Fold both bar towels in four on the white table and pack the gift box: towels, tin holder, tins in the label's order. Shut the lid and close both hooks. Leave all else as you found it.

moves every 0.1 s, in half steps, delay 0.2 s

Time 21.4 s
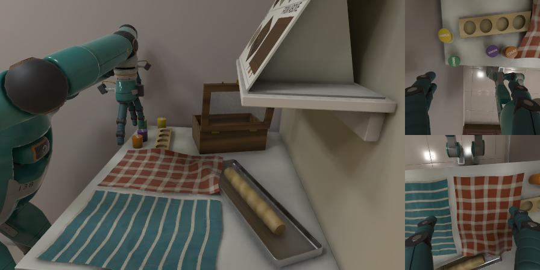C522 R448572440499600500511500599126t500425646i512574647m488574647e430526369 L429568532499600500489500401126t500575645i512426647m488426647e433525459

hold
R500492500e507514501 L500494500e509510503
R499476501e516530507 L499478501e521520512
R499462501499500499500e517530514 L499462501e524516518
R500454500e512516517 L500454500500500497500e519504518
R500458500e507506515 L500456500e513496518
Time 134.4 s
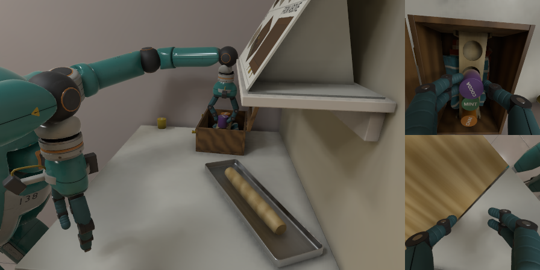C522 R447583348500600500436500577056t500463645i512536647m488535646e413529282 L521584513498600507401497515033t500525645i512476646m488474646e448532525

L493512499497500486500
L494510500
L496506501500500503500
L501508501502500513500
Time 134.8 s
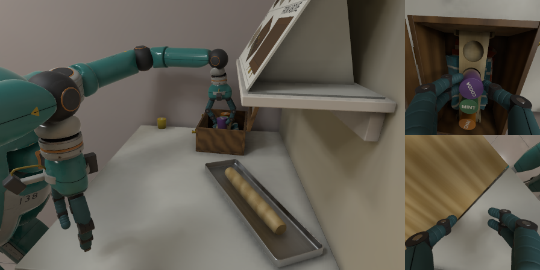C522 R447583348500600500436500577056t500463645i512536647m488535646e413529282 L519587513511599506402510514033t500525645i512476646m488474646e441532530

L507512498503500520500
L507516498503500520500t500489497i500509498m500512497
L506514500502500513500t500487496i500510498m500513497
L503506500502500507500
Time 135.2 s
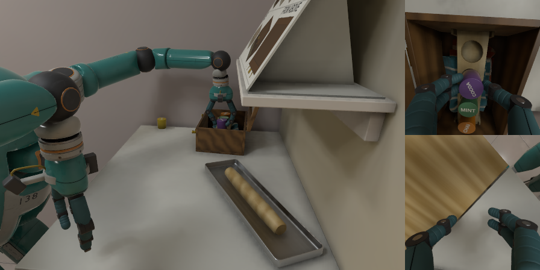C522 R447583348500600500436500577056t500463645i512536647m488535646e413529282 L520589513501600507401500514033t500525645i512476646m488474646e448534525

hold
L500502500t500486496m500514497
Lt500490497i500506498m500510497
Lt500492498i500505499m500508498
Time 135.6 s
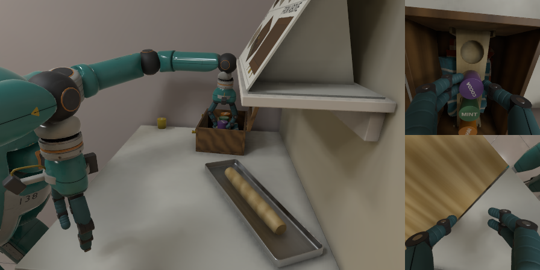C522 R447583348500600500436500577056t500463645i512536647m488535646e413529282 L520590513496600508401495514034t500525645i512476646m488473646e450534524

Lt500497499i500502499m500503499
L500500500t500501500i500499500m500499500
L500498500t500502500i500498500m500498500
L500496500t500503500i500497500m500497500
L500492500t500504500i500496500m500496500
L500484500t500512500i500487500m500488500
L499464501t500517500i500483500m500485500
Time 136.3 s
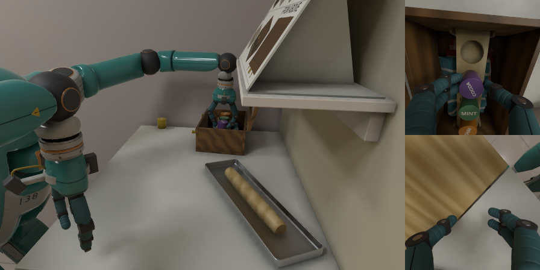C522 R447583348500600500436500577056t500463645i512536647m488535646e413529282 L520589513496600508401495514041t500529645i512472646m488470646e450534524

L492450506m500488500
L464454523501498499500
L433468543503498497500
L410486558504496496500
